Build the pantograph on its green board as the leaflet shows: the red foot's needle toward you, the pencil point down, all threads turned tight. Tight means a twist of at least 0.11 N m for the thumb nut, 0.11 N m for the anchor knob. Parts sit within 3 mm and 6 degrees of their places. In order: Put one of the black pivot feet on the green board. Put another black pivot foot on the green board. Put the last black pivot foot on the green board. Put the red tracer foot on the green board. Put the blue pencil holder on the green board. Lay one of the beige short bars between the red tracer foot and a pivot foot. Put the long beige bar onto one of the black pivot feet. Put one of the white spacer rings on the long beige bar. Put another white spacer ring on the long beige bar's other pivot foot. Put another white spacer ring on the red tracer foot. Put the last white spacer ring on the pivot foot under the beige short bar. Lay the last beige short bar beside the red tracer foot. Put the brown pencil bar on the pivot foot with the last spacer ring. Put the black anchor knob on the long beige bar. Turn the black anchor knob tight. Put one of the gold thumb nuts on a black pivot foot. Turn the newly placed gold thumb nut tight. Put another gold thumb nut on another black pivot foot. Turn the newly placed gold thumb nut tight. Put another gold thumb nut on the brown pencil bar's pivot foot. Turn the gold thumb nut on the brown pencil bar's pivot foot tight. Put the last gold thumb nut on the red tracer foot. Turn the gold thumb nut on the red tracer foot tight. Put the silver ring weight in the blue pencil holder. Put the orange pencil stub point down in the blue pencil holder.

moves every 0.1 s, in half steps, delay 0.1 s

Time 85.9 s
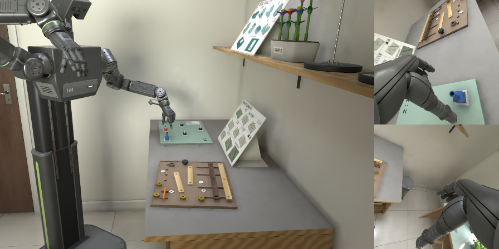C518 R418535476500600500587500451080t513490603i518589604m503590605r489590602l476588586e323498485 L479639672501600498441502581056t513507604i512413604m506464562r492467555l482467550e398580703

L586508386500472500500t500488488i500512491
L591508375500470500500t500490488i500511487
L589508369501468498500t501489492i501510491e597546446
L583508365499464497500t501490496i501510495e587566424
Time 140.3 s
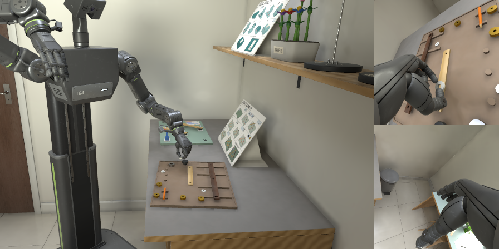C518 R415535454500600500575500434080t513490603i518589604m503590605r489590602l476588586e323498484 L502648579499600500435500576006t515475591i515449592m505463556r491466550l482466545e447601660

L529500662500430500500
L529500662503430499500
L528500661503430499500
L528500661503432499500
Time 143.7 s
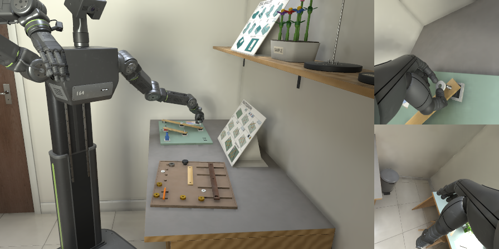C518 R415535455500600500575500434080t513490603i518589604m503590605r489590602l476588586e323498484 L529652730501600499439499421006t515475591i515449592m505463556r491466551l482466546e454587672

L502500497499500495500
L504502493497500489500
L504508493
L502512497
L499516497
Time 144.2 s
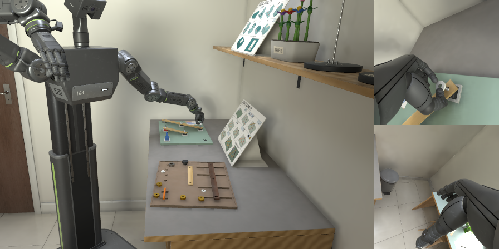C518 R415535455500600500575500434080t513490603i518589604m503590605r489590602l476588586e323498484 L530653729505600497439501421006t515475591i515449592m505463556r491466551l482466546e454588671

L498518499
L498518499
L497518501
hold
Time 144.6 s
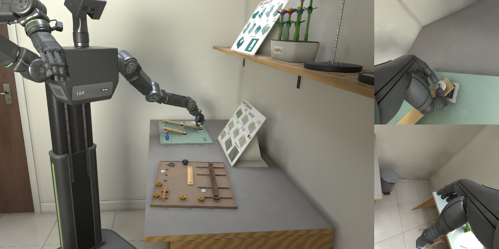C518 R415535455500600500575500434080t513490603i518589604m503590605r489590602l476588586e323498484 L530657729505600497439501421006t515475591i515449592m505463556r491466551l482466546e456588670

hold
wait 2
Lt500498499i500501499
Lt500501500i500501500
Li500499500
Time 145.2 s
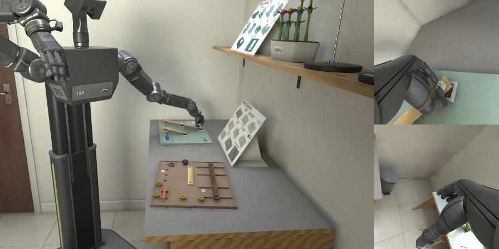C518 R415535455500600500575500434080t513490603i518589604m503590605r489590602l476588586e323498484 L530658729505600497439501421006t515475591i515449592m505463556r491466551l482466546e457588669

Lt500502500i500498500
Lt499504500i499494500m500500501r500500501l500500501
Lt499506500i499492500m500500503r500500502l500501502
Lm500500504r500501503l501501502
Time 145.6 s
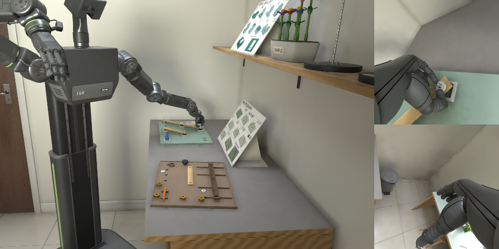C518 R415535455500600500575500434080t513490603i518589604m503590605r489590602l476588586e323498484 L530658729505600497439501421011t515478591i515445592m505463557r491466551l481466546e457588669

Lm500500504l501501502
Lr500500502
Lm500500502l500500502
L498486499r500500502
L498462499r500500501
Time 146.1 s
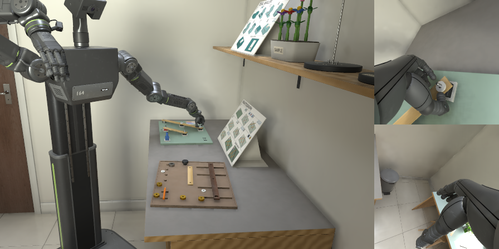C518 R415535455500600500575500434080t513490603i518589604m503590605r489590602l476588586e323498484 L530658729505600497439501421017t514481591i514441592m505463562r491466554l482467549e457588669

L497438501
L497424501
L497434501
L498460499
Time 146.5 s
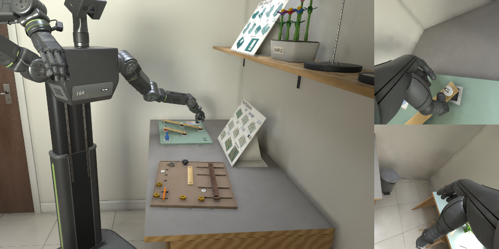C518 R415535455500600500575500434080t513490603i518589604m503590605r489590602l476588586e323498484 L530647729505600498439501421017t514481591i514441592m505463562r491466555l482467550e450587673

hold
hold
hold
hold
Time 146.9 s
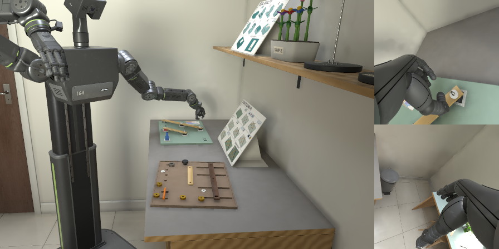C518 R415535455500600500575500434080t513490603i518589604m503590605r489590602l476588586e323498484 L530644728505600497439501421017t514481591i514441592m505463562r491466555l482467550e449587674

R496494500 L497494501e500490504
R496482500e500482500 L497480501e497476505
R498464499e500464500 L498462499e498462503
R498450499e502452501 L498446499e499452502
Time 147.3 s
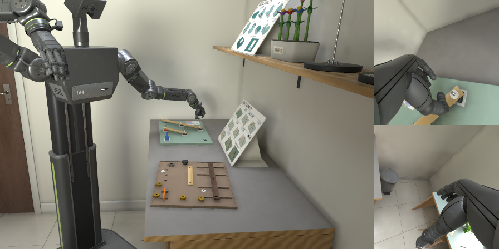C518 R415533455500600500575500434080t513490603i518589604m503590605r489590602l476588586e323497484 L530643729505600497439501421017t514481591i514441592m505463562r491466555l482467550e449585674

R497444501e502446501 L498442499e499448502
R497448501e500448500 L498446499e500448500
R497460501e498458499 L498460499e504456498
hold
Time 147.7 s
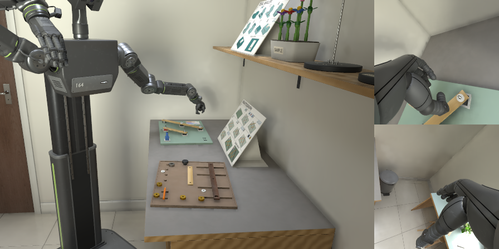C518 R415523455500600500575500434080t513490603i518589604m503590605r489590602l476588586e323486484 L530633729505600497439501421017t514481591i514441592m505463562r491466555l482467550e449574674

hold
hold
hold
hold
L486502464500510500500
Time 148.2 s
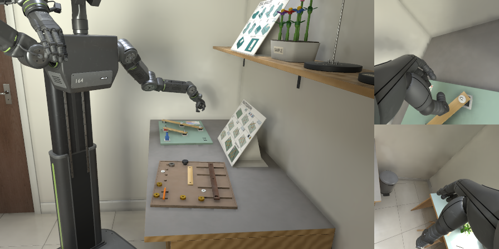C518 R415522455500600500575500434080t513490603i518589604m503590605r489590602l476588586e323485483 L530631728505600497439501421017t514481591i514441592m505463562r491466555l482467550e449573674

L474506426500520500500
L458512387500532500500
L453512365500538500500
L446514352500544500500
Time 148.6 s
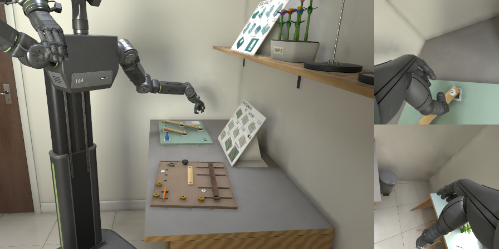C518 R415522455500600500575500434080t513490603i518589604m503590605r489590602l476588586e323485483 L527633718505600497431502428017t514481591i514441592m505463562r491466555l482467550e440577673

L447516347499546502500e406518486
L447518347499548502500e417508488
L448518348499548502500
L448518348499552502500
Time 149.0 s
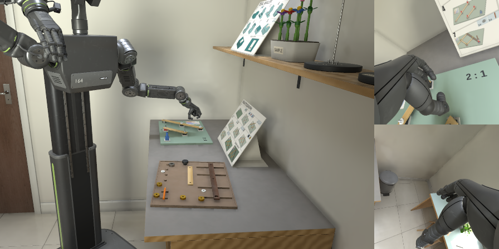C518 R415522455500600500575500434080t513490603i518589604m503590605r489590602l476588586e323485484 L518635691504600498414502449017t514481591i514441592m505463562r491466555l482467550e423582670

L449518347499554502500
L449518347499558502500
L448516348499562502500
L448516348499566502500
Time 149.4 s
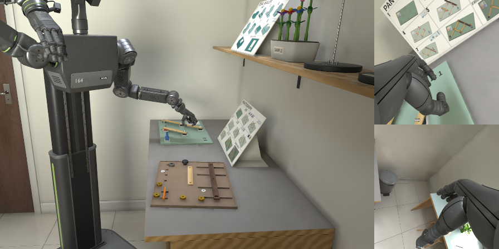C518 R415522455500600500575500434080t513490603i518589604m503590605r489590602l476588586e323485483 L509639664502600498402501479017t514481591i514441592m505463562r491466555l482467550e412582667

L448518348499570502500
L448518348500576500500
L448518348500580500500
L448516348500582500500
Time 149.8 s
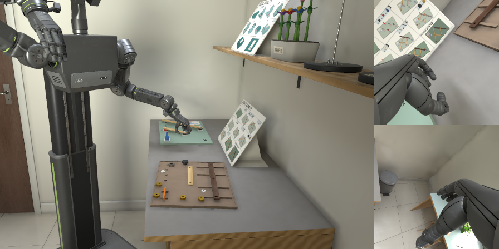C518 R415522455500600500575500434080t513490603i518589604m503590605r489590602l476588586e323485483 L501642637501600499402501520017t514481591i514441592m505463562r491466555l482467550e411580669

L447518350499584502500
L449516351499586502500
L451516355499588502500
L453516360500588500500
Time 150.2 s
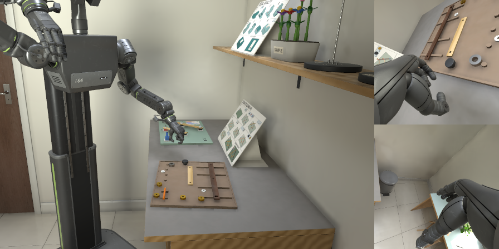C518 R415522455500600500575500434080t513490603i518589604m503590605r489590602l476588586e323485483 L492645610500600499424500565017t514481591i514441592m505463562r491466555l482467550e423578673

L453516365500588500500
L452516369500586500500
L457522377500582500500
L467538406500564500500
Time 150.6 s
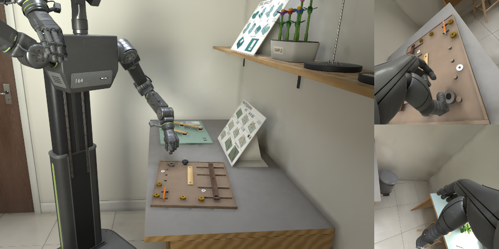C518 R415522455500600500575500434080t513490603i518589604m503590605r489590602l476588586e323485483 L484648585500600500468500595017t514481591i514441592m505463562r491466555l482467550e446580669

L479550441498542499500
L489540472497522501500
hold
hold
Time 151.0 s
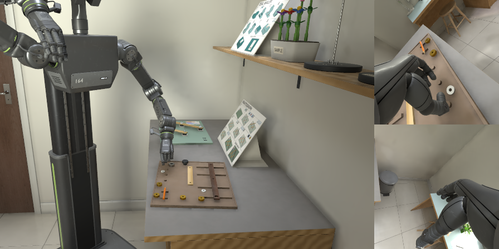C518 R415522454500600500575500434080t513490603i518589604m503590605r489590602l476588586e323485484 L480656571501600500499500600017t514481591i514441592m505463562r491466555l482467550e458584659

L499500502
hold
L500500500
hold
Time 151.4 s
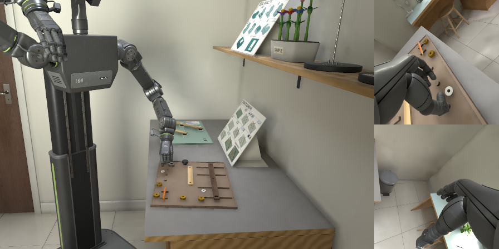C518 R415522455500600500575500434080t513490603i518589604m503590605r489590602l476588586e323485484 L480656572500600500500500600017t514481591i514441592m505463562r491466555l482467550e458584659

hold
L501500503
hold
hold
hold
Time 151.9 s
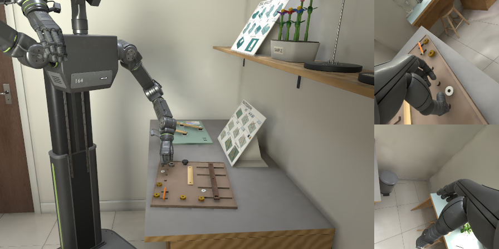C518 R415522454500600500575500434080t513490603i518589604m503590605r489590602l476588586e323485484 L480656571500600500500500600017t514481591i514441592m505463562r491466555l482467550e458584659

L497524501
L496548502
L496556502
L498546503
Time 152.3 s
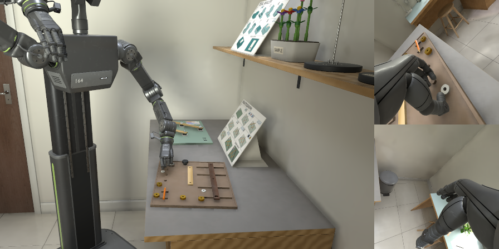C518 R415522454500600500575500434080t513490603i518589604m503590605r489590602l476588586e323485483 L480663572500600500500500600017t514481591i514441592m505463562r491466555l482467550e457586657

L497526501
hold
hold
hold
Lt500495500i500504501
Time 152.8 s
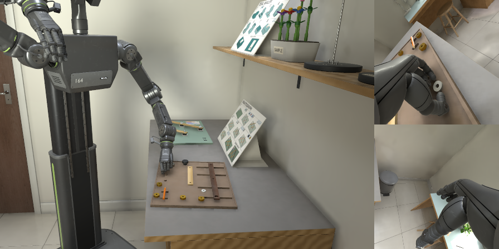C518 R415522454500600500575500434080t513490603i518589604m503590605r489590602l476588586e323485484 L480666571500600499500501600017t514481591i514441591m505463562r491466555l482467550e457587655

hold
Li500505500
Lt501497500i501505500
Li501505500
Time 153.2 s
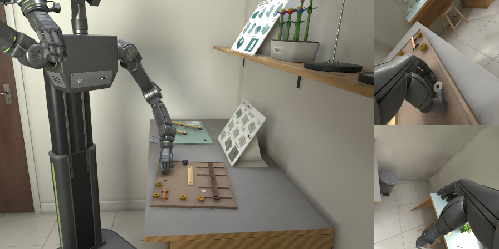C518 R415522454500600500575500434080t513490603i518589604m503590605r489590602l476588586e323485483 L480666571500600499500501600011t514477591i514444592m505463562r491466555l482467550e457588655

Lt500498500i500505500
Lt500498500i500505500
Lt500498500i501505500
Lt500501499i500501499
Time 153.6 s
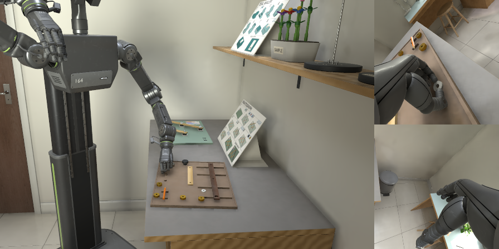C518 R415522454500600500575500434080t513490603i518589604m503590605r489590602l476588586e323485484 L480666571500600499500501600007t515475591i515448592m505463562r491466555l482467550e457588655

Lt500499498i500503498m500500498r500500498l501500499
Li500502499m500500497l501500498
L499496502t500497499i500503499r500500497
L499486502m500500497l500500498
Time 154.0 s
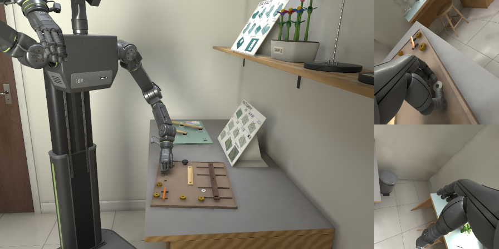C518 R415522454500600500575500434080t513490603i518589604m503590605r489590602l476588586e323485483 L480666571500600500500500600006t515475590i515448591m506463560r492466553l482467548e457588655

L499474502r500500498l500500498
L499460502m500500497r500500498
L499448502t500497499l500499498
L499452502e502488515
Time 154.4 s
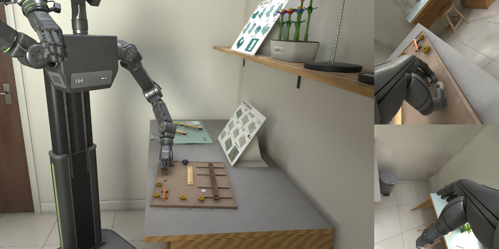C518 R415522454500600500575500434080t513490603i518589604m503590605r489590602l476588586e323485484 L480660571500600500500500600006t514475590i515449591m506463557r492466551l482467546e458585658

Le499494509
Lr500499499
hold
hold
L501472517502490501500
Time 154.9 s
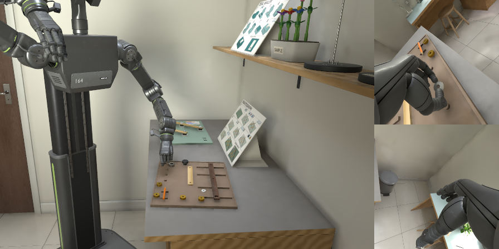C518 R415522454500600500575500434080t513490603i518589604m503590605r489590602l476588586e323485484 L480656572500600500500500600006t514475590i515449591m506463556r492466550l482466545e457585659

L503450539502476501500
L504452575502454501500
L508472605501434503500e401472572
L508488623501420503500
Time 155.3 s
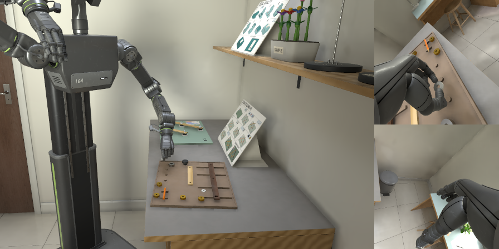C518 R415522454500600500575500434080t513490603i518589604m503590605r489590602l476588586e323485484 L480650577500600500487499599006t514475590i515449591m506463556r492466550l482466545e454581665

L509496633502416504500
L508498635502414504500
L508498635503414502500
L506500634503414502500
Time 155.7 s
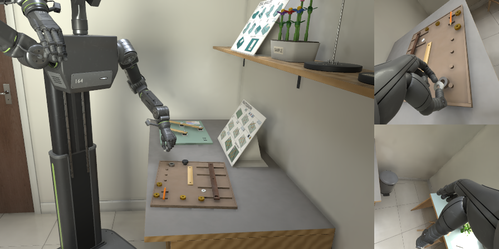C518 R415522455500600500575500434080t513490603i518589604m503590605r489590602l476588586e323485484 L482648599496600499441499581006t514475590i515449591m506463556r492466550l482466545e430577675

L504500635502414501500
L502500638501412503500
L499498642501412503500
L497498645501414503500
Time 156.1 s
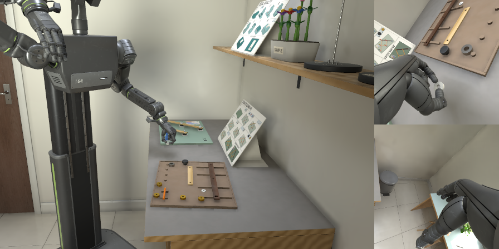C518 R415522454500600500575500434080t513490603i518589604m503590605r489590602l476588586e323485484 L482648622495600497408497540006t514475590i515449591m506463556r492466550l482466545e405576671

L496500651501414503500
L495500657499416502500
L493500661499418502500
L487500662499422502500
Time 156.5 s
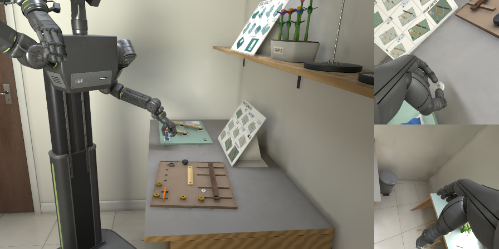C518 R414522454500600500575500434080t513490603i518589604m503590605r489590602l476588586e323485484 L482647648496600493401495489006t514475590i515449591m506463556r492466550l482466545e392577662

L485500661499424502500
L481500661499428502500
L477500661499432502500
L472498660500436500500
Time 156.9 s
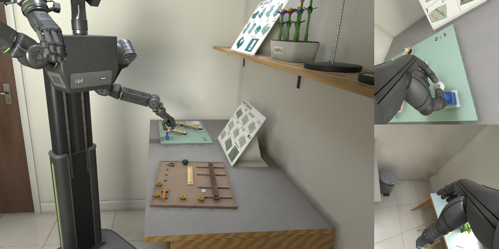C518 R414522455500600500575500434080t513490603i518589604m503590605r489590602l476588586e323485484 L479647680499599490419493442006t514475590i515449591m506463556r492466550l482466545e391579659

L469498658498438499500
L465498656498442499500
L465502649497446501500
L471522615500458500500
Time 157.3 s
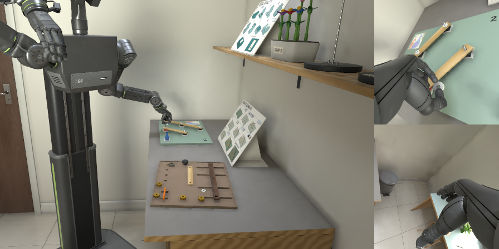C518 R414522455500600500575500434080t513490603i518589604m503590605r489590602l476588586e323485484 L473646708503599488445492417006t514475590i515449591m506463556r492466550l482466545e396579663

L480540577500472500500t501497499
L489538538502484501500
L495522516
hold
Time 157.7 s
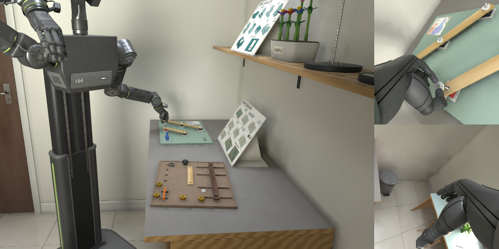C518 R415522455500600500575500434080t513490603i518589604m503590605r489590602l476588586e323485484 L470652721505599488460491409006t515475590i515449591m506463556r492466550l482466545e401581664

hold
hold
L504502498498500487500
L508506495496500479500
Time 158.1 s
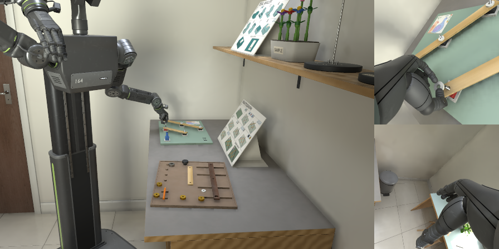C518 R414522455500600500575500434080t513490603i518589604m503590605r489590602l476588586e323485484 L470652721505599489461492408006t515475590i515449591m506463556r492466550l482466545e401581663

L506508494496500479500
L505510496498500485500
L501516498
L501520498
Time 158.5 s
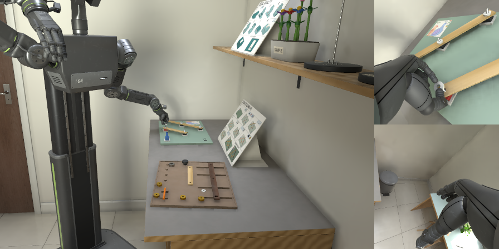C518 R414522455500600500575500434080t513490603i518589604m503590605r489590602l476588586e323485484 L472654720517598487460495409006t515475590i515449591m506463556r492466550l482466545e400582662

L501522498
L500522500
L500516500
hold
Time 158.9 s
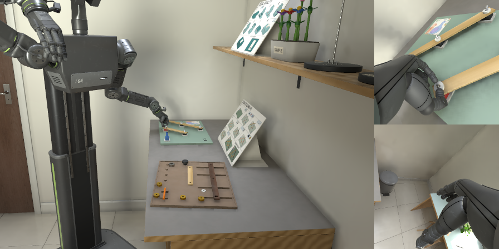C518 R415522455500600500575500434080t513490603i518589604m503590605r489590602l476588586e323485484 L472658720517598487460495409006t515475590i515449591m506463556r492466550l482466545e402584661

hold
hold
Li500502499
Lt500499500i500501500
Lt500501500i500499500
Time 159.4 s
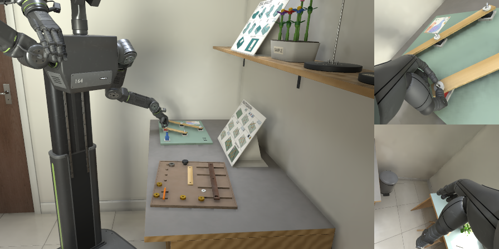C518 R414522455500600500575500434080t513490603i518589604m503590605r489590602l476588586e323485484 L472658720517598487460495409006t515475590i515449591m506463556r492466550l482466545e402584661

Lt500502500i500498500
Lt500503500i500497500
Lt499506501i499493500m500500503r500500502l500500501
Lt499505500m500500504l500501503
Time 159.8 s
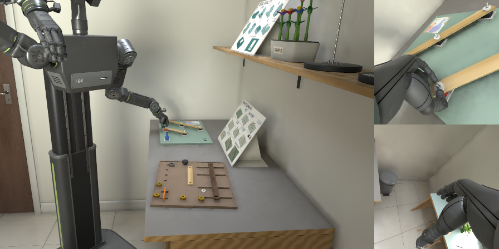C518 R414522455500600500575500434080t513490603i518589604m503590605r489590602l476588586e323485484 L472658720517598487460495409011t515478591i515445591m506463557r492466550l482466545e402584661

Lt499503500i499495500m500500505l500501503
Lr500500502l501501503
hold
L500494500m500500501r500500502
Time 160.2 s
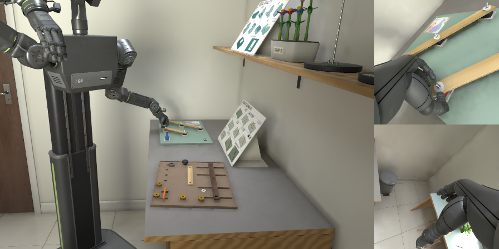C518 R414522455500600500575500434080t513490603i518589604m503590605r489590602l476588586e323485484 L472658720517598487460495409016t514481591i514440591m506463561r492466553l482467549e402584661

L503468495500502500500r500500502l500500501
L511442481502506501500
L532446438501516503500
L556466394502526504500
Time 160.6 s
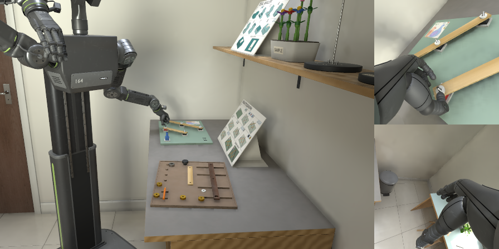C518 R415522455500600500575500434080t513490603i518589604m503590605r489590602l476588586e323485484 L473652718516598487458495409017t514481591i514440591m506463562r492466555l482468550e399582661

L575488363502532504500
L581496353505536503500
L578500349503538502500
L574500348503540502500e521524477
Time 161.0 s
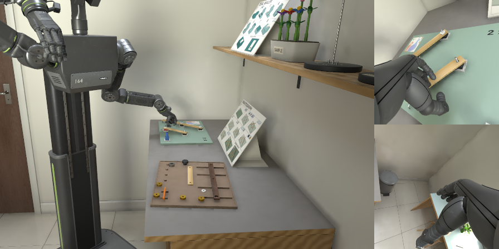C518 R414522455500600500575500434080t513490603i518589604m503590605r489590602l476588586e323485484 L486649695511599487441496419017t514481591i514440591m506463562r492466555l482468550e398586656

L569500345503544502500e525520485
L567500344503546502500e533506511
L563500344503548502500e545490541
L557500341503548502500e560486552
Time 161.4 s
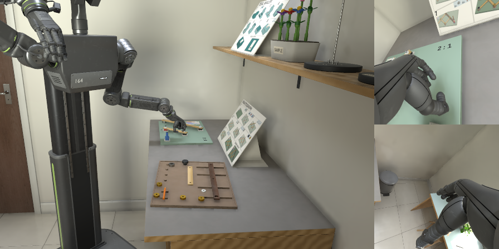C518 R414522454500600500575500434080t513490603i518589604m503590605r489590602l476588586e323485484 L498649667507599488422497437017t514481591i514440591m506463562r492466555l482468550e403590653

L553502341503550502500e567500533
L550502339503550502500
L548500338502550501500
L545498338502548501500
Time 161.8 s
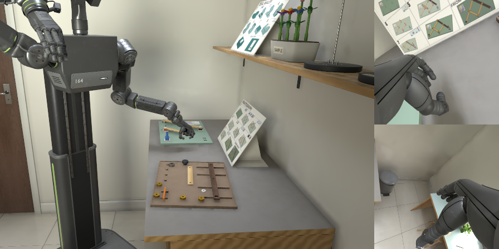C518 R415522455500600500575500434080t513490603i518589604m503590605r489590602l476588586e323485484 L508649639502599490407498463017t514481591i514440591m506463562r492466555l482468550e413590658

L543498337502548501500
L541500338504548500500
L537500336503548499500
L534500337503546499500
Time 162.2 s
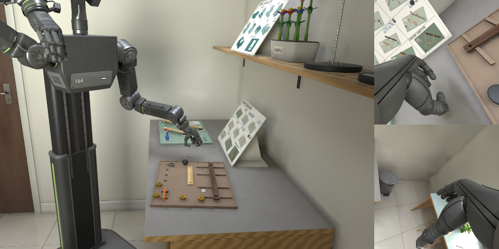C518 R415522454500600500575500434080t513490603i518589604m503590605r489590602l476588586e323485484 L516649610499600492400498491017t514481591i514440591m506463562r492466555l482468550e427596652

L531500335504544498500e588518431
L527498334504542498500
L522498334504540498500
L519498335504538498500
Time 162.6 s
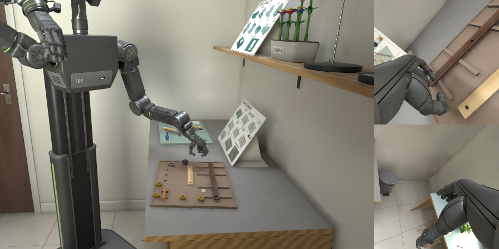C518 R415522454500600500575500434080t513490603i518589604m503590605r489590602l476588586e323485484 L522649576498600496402499521017t514481591i514440591m506463562r492466555l482468550e446601636

L515500334504534498500
L511500332502532497500
L509500333502530497500
L506504338502530497500e556474382
